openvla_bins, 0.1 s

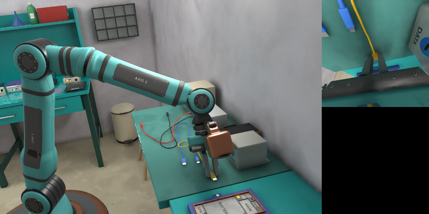R 160 204 811, 16 99 -5, 98 -16 11, 15. Camera 529, -10 -92 -38

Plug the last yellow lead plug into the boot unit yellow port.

126 115 124 127 120 124 1
